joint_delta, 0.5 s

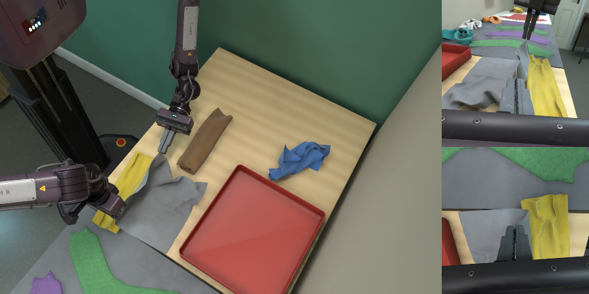R joints 43 55 -79 106 -58 -38 33, 394 -218 900, 17 0 -98, -98 -5 -17, 2. L joints 48 37 -126 76 38 32 -125, 379 24 895, 19 -96 -22, -98 -19 -4, 2. Torso joints 907. Base. Camera 817 -381 1957, -24 42 -88, 85 53 2

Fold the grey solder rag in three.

R496491497486490509503498 L479513519523484463489498 B500500500
